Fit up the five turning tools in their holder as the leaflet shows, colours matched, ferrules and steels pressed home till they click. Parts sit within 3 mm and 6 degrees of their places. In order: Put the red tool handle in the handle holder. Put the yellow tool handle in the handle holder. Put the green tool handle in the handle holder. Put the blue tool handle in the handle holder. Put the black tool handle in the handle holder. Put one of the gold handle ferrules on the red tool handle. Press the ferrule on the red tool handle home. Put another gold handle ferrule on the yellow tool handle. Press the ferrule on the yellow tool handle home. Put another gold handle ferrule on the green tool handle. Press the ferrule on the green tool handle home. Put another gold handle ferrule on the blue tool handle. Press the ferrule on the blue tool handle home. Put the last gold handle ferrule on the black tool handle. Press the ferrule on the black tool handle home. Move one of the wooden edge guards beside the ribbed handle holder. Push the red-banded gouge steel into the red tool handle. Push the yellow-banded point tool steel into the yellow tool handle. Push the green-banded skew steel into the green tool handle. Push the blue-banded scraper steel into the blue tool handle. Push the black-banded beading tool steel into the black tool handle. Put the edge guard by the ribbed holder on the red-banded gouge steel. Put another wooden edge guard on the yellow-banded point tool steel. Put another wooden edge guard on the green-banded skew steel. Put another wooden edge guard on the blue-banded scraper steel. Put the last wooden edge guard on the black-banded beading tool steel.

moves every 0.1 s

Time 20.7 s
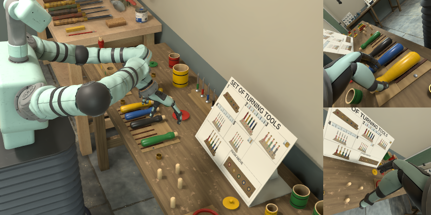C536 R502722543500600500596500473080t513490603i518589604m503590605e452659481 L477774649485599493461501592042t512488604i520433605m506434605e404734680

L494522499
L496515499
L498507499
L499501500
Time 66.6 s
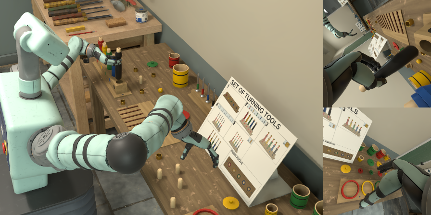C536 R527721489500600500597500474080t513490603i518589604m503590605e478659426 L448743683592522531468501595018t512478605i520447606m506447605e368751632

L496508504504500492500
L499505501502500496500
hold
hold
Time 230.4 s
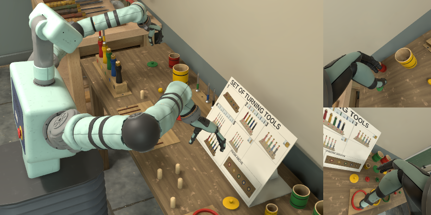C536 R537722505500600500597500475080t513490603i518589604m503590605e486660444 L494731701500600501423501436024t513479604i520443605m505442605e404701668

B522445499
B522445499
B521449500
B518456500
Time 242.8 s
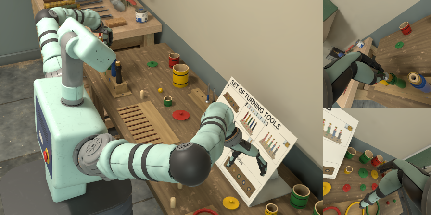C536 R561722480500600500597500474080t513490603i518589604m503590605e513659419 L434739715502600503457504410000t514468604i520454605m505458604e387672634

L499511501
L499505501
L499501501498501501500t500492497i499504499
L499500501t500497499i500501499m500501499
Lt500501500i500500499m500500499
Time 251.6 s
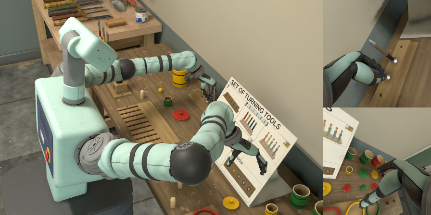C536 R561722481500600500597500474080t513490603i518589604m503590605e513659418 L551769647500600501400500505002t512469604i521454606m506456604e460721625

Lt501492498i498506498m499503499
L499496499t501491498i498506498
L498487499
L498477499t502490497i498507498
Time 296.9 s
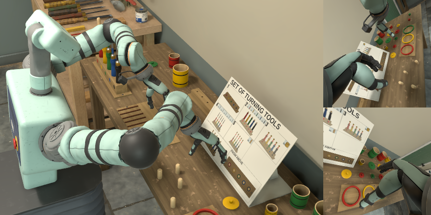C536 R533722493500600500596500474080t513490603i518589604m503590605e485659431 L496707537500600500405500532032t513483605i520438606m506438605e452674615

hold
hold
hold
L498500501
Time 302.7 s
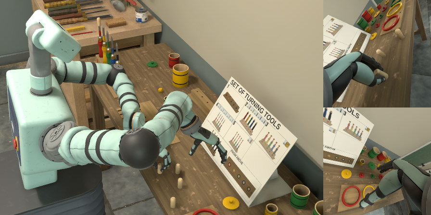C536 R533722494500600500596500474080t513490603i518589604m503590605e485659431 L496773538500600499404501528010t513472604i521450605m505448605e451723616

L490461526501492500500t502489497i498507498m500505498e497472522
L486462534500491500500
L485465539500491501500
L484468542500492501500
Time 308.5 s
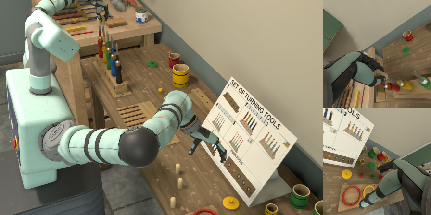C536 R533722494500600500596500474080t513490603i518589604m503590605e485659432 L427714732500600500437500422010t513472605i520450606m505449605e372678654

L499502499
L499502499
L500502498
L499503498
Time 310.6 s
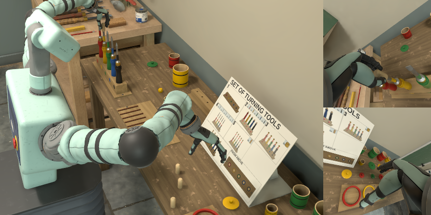C536 R533722494500600500596500474080t513490603i518589604m503590605e485659432 L427722732500600500437500422021t512477605i520444606m505444605e370679654

Lm500494500
hold
hold
hold
L499496499m500499500
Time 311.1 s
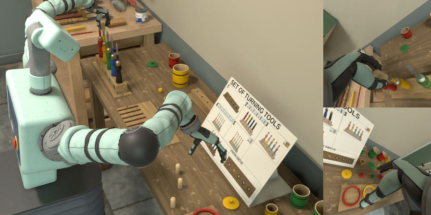C536 R533722494500600500596500474080t513490603i518589604m503590605e485659432 L427722732500600500437500422031t512483605i520438606m505439605e370679654

L499487499
L500476497
L502466492500504500500
L506461486500508500500
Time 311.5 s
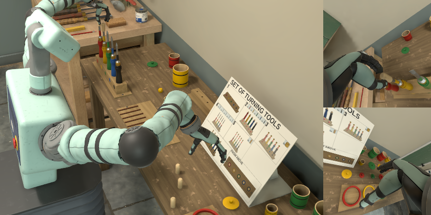C536 R533722494500600500596500474080t513490603i518589604m503590605e485659432 L428713731500600500435500424032t512483605i520438606m505438605e371678654

L511465473500511500500
L517472461500513500500
L520479454500514500500
L521485451499513500500
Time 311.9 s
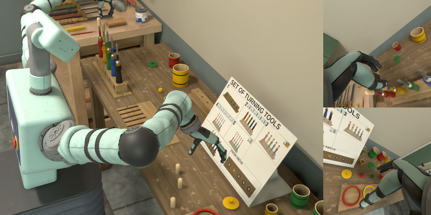C536 R533722494500600500596500474080t513490603i518589604m503590605e485659432 L435701716500600501422500437032t512483605i520438606m505438605e366674651

L521490450499512500500
L522493450499512500500
L522497450499512500500
L523499450499512499500
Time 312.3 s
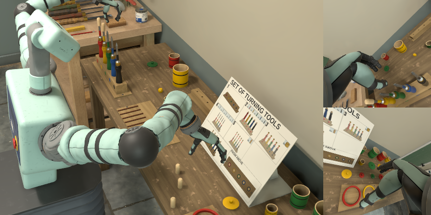C536 R533722494500600500596500474080t513490603i518589604m503590605e485659432 L445699695499600502412500452032t512483605i520438606m505438605e362672649

L522500449498511499500
L522501449498511500500
L522503450499511500500
L522504450499510500500
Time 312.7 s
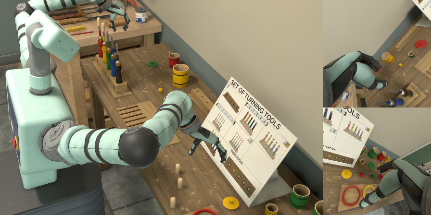C536 R533722494500600500596500474080t513490603i518589604m503590605e485659432 L454699673500600501406500467032t512483605i520438606m505438605e363672649

L522505449499510500500
L522506450499511500500
L522507450498511499500e519504507
L522508450499510499500
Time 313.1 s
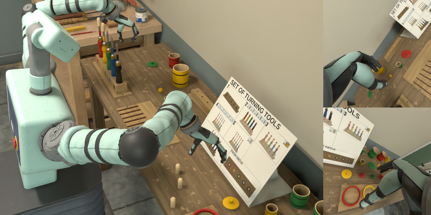C536 R533722494500600500596500474080t513490603i518589604m503590605e485659432 L464703651500600501402500482032t512483605i520438606m505438605e369673652

L522508450499510500500
L521509451499510500500
L521510452499510500500
L521511452499510500500
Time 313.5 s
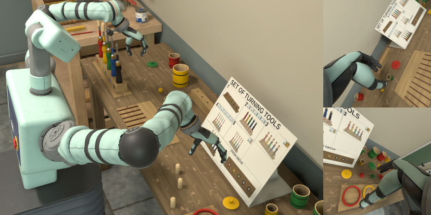C536 R533722494500600500596500474080t513490603i518589604m503590605e485659432 L474707630499600500400499497032t512483605i520438606m505438605e383676655

L521512452500510499500
L521513452500510499500
L520514453499510500500
L520515453499510500500
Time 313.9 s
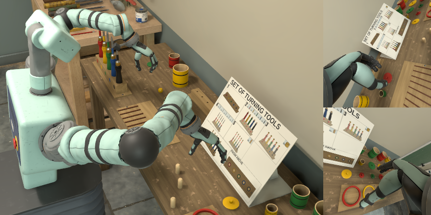C536 R533722494500600500596500474080t513490603i518589604m503590605e485659432 L484714608499600501401499512032t512483605i520438606m505438605e402680655

L520516453499510499500
L520517454499510499500
L520518455500510499500
L519519455500510499500
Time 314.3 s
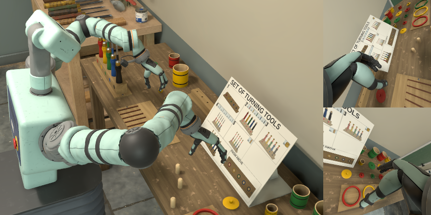C536 R533722494500600500596500474080t513490603i518589604m503590605e485659431 L493722588499600501404499528032t512483605i520438606m505438605e422686649

L519521456499510499500
L519523457499510499500
L518526459500510500500
L518527460500510499500
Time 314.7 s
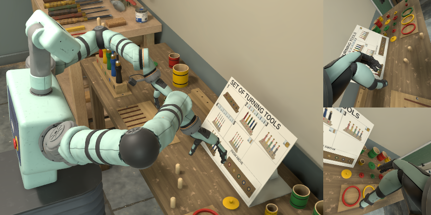C536 R533722494500600500596500474080t513490603i518589604m503590605e485659431 L502733568499600500409499542032t512483605i520438606m505438605e438694639

L517530461499510499500
L516533463499510499500
L515536467500510499500
L514539470500510499500
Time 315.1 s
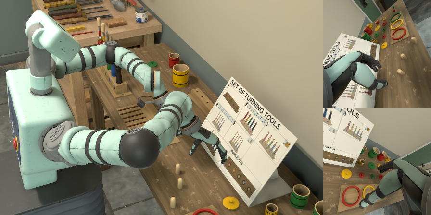C536 R533722494500600500596500474080t513490603i518589604m503590605e485659431 L510747551499600500417499556032t512483605i520438606m505438605e449705626

L511543476499509499500
L507543483499508499500
L504536491500506499500
L501526498500504499500
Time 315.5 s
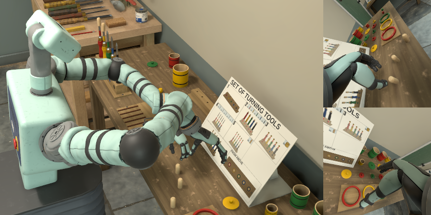C536 R533722494500600500596500474080t513490603i518589604m503590605e485659431 L513764543499600500424499565032t512483605i520438606m505438605e452717617

L499514501
hold
hold
hold
hold
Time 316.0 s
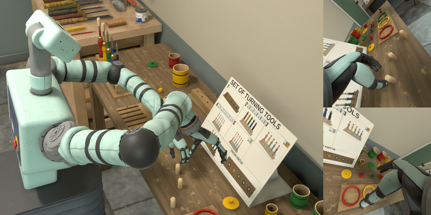C536 R533722494500600500596500474080t513490603i518589604m503590605e485659431 L514769543500600500426500567032t512483605i520438606m505438605e452720616

hold
L498499502
L498499503
hold
hold
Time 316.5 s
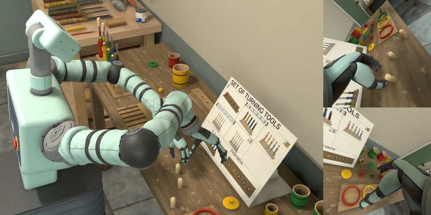C536 R533722494500600500596500474080t513490603i518589604m503590605e485659431 L514769543500600500426500567032t512483605i520438606m505438605e451720617

L499506501
L499513501
L499517500
L499518500
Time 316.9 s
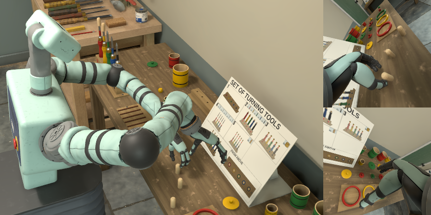C536 R533722494500600500596500474080t513490603i518589604m503590605e485659431 L514775543499600500426499567032t512483605i520438606m505438605e451723616

L499515501
L499511501
hold
L498500500
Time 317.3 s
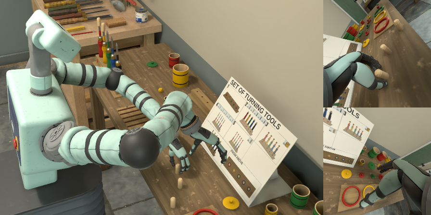C536 R533722494500600500596500474080t513490603i518589604m503590605e485659431 L514781543499600500426500567032t512483605i520438606m505438605e450727615

hold
Lt500494500i500506500m500505500
hold
Li500506500
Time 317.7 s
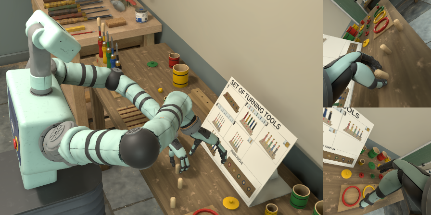C536 R533722494500600500596500474080t513490603i518589604m503590605e485659431 L514781543500600500426500567025t512480605i520442606m505441605e450727615

Lt500495500i500507500m500505500
Lt500495500i500506500m500505500
Li499507500
Lt500495499i499507499m500505500
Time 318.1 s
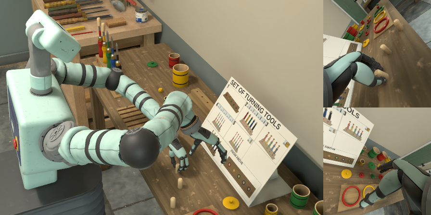C536 R533722494500600500596500474080t513490603i518589604m503590605e485659431 L514781543500600500426500567014t512475605i520449606m505447605e450727615

Lt500499499i500502499m500505500
Li500501499m500505500
Lt501496499i500503499m500500499
Lt501491498i499505499m500501499
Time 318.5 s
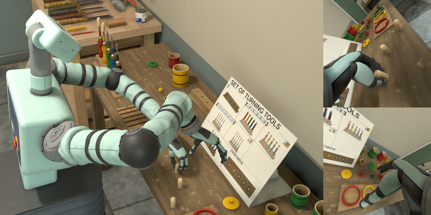C536 R533722494500600500596500474080t513490603i518589604m503590605e485659431 L514781543500600500426500567013t512475604i520450605m506450606e450727615

Lt501489498i499506499
Lt501491498m500503499
hold
hold
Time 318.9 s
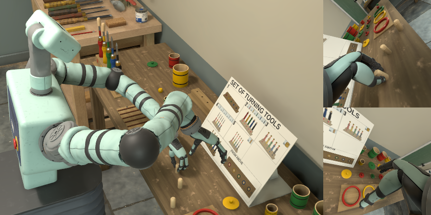C536 R533722494500600500596500474080t513490603i518589604m503590605e485659431 L514780543500600500426500567011t512473604i521451606m506449605e450727615

L499487502
L497473505500498499500t501491498
L492464514500496499500m499504498
L487461525500495500500t502490497i498507497
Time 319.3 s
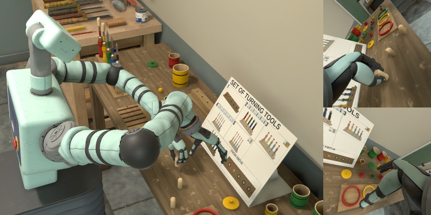C536 R533722494500600500596500474080t513490603i518589604m503590605e485659431 L513771546501600500423500564011t512473605i521451606m506449605e449721620

L483462533500494501500t502489497e486473533
L482465538500494501500m500504498
L480469541500495501500
L479471542500495501500
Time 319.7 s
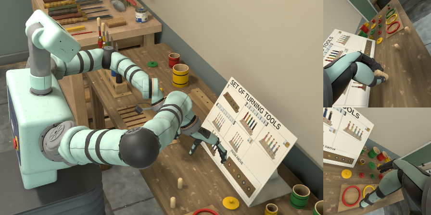C536 R533722494500600500596500474080t513490603i518589604m503590605e485659431 L505756562501600500418501558010t512473605i520451605m505449605e441711635

L479473543500494500500
L479474544500494501500
L478475545500495501500
L478477545500495501500
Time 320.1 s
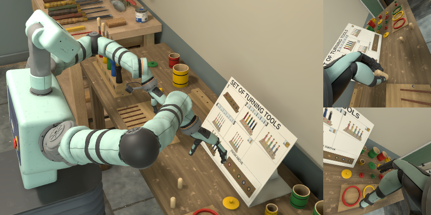C536 R533722494500600500596500474080t513490603i518589604m503590605e485659431 L496745581501600500414501550010t512473605i520451605m505449604e426702648

L478478545500495501500
L478479545500495501500
L478480546500495501500
L478480546500495501500
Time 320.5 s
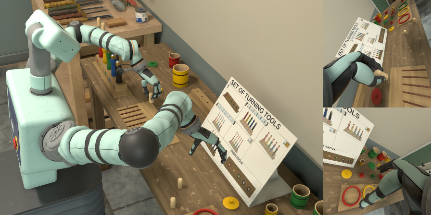C536 R533722494500600500596500474080t513490603i518589604m503590605e485659431 L487736601501600500410501544010t512473605i520451605m505449604e407693656

L477480546500495500500
L477481546500495500500
L478482546500495501500
L478482547501495501500
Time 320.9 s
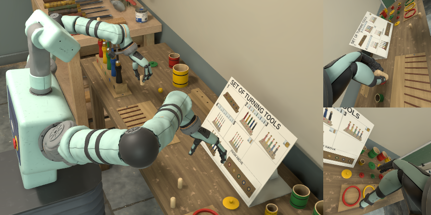C536 R533722494500600500596500474080t513490603i518589604m503590605e485659431 L478728622501600499407501537010t512473605i520451605m505449604e388686657

L478482547501495500500
L477483546500495500500
L477484546500495501500
L478485546500494501500
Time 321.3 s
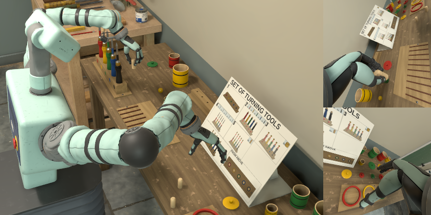C536 R533722494500600500596500474080t513490603i518589604m503590605e485659431 L468721643501600500404501529010t512473605i520451605m505449604e373679654

L478485546501494500500
L477485546501495500500
L477485547500495501500
L477486547500494501500
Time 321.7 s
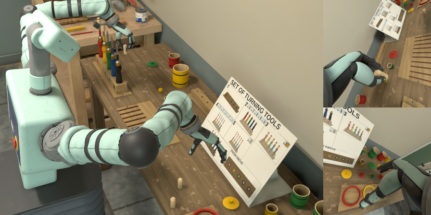C536 R533722494500600500596500474080t513490603i518589604m503590605e485659431 L458715664501600499402501521010t512473605i520451605m505449604e366675651

L477488546501494500500t501489496m500503499
L477488546501495500500
L477488546501494500500
L478490546501494500500
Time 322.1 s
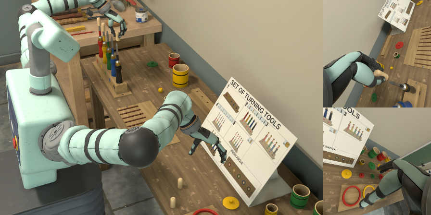C536 R533722494500600500596500474080t513490603i518589604m503590605e485659431 L448710685501600500401501513010t512473604i520451605m505449605e365674651

L478492546501494501500
L477493547501493501500
L478495546501493501500
L480499542501492501500
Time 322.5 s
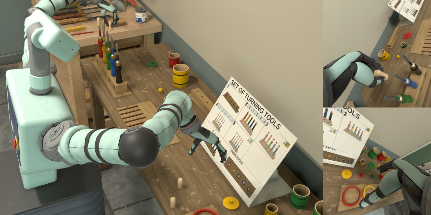C536 R533722494500600500596500474080t513490603i518589604m503590605e485659432 L439707706501600500400501504010t512473604i520451605m505449605e371679654

L485505531501493501500e519507505
L490509519501494501500
L495505508
L499501501
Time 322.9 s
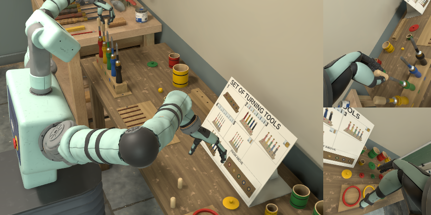C536 R533722494500600500596500474080t513490603i518589604m503590605e485659431 L434710717501600500400501495010t512473604i520451605m505449605e377681656

hold
hold
hold
hold
L500498497
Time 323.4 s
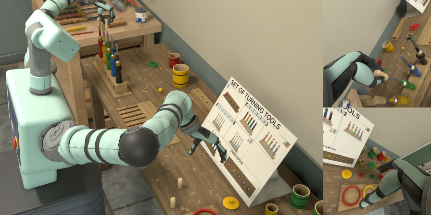C536 R533722494500600500596500474080t513490603i518589604m503590605e485659431 L434711717500600500400500495010t512473604i520451605m505449605e377681656

L500497496
hold
hold
hold
L499500498
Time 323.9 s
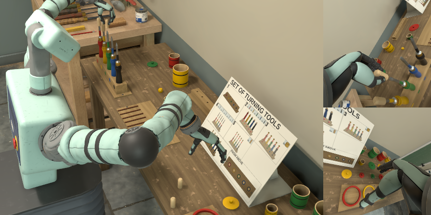C536 R533722494500600500596500474080t513490603i518589604m503590605e485659431 L434710716500600500400500495010t512473604i520451605m505449605e376681655

L499502498
L499502498
L498502498
L498502498
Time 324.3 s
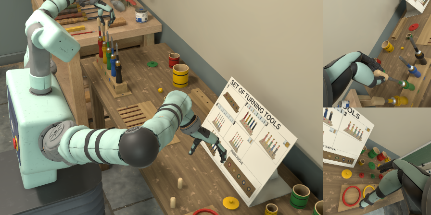C536 R533722494500600500596500474080t513490603i518589604m503590605e485659431 L434712716500600500400500495010t512473604i520451605m505449605e375681655

L499502499
L499502499
L499501498
L500500497
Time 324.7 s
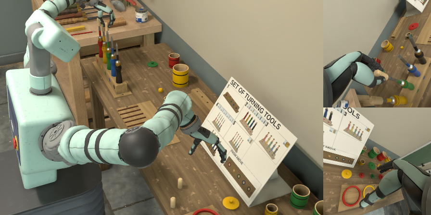C536 R533722494500600500596500474080t513490603i518589604m503590605e485659431 L434714716500600500400500495010t512473604i520451605m505449605e375681655

L500500497
L500500497
L500501497
L500502497
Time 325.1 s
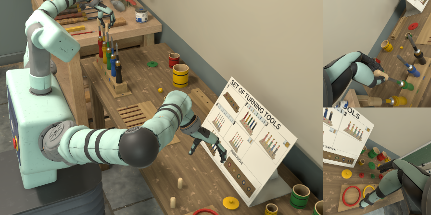C536 R533722494500600500596500474080t513490603i518589604m503590605e485659431 L434714715500600500400500495010t512473604i520451605m505449605e374681655

L499503498
L499502499
L499500499
hold
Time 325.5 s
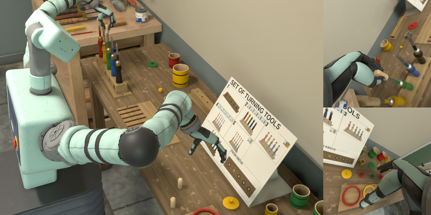C536 R533722494500600500596500474080t513490603i518589604m503590605e485659431 L434716715500600500400500495010t512473604i520451605m505449605e373681655

hold
L499502498
L499506499
L500508499
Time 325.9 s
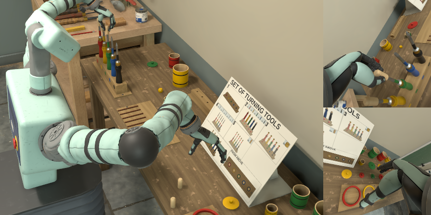C536 R533722494500600500596500474080t513490603i518589604m503590605e485659431 L434718715500600500400500495010t512473604i520451605m505449605e373682655

L500509498
L499507498
L499503499t502492498i499505499
L499500499t501497500i500502500m500501500
